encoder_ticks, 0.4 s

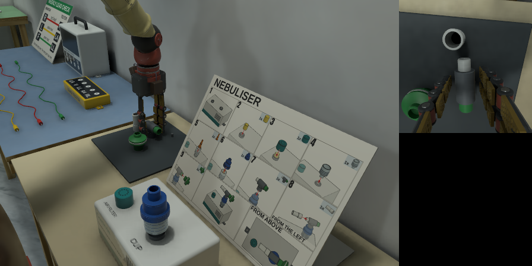R joints -28 40 28 69 0 43 110, 635 318 40, -1 0 -100, 99 13 -1, 45. Torso joints 252. Camera 198 -529 550, 52 70 -49, 81 -59 1
1733,2508,2362,2836,2051,2535,3300,45,252

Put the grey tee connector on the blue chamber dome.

1733,2508,2362,2837,2050,2536,3301,0,252
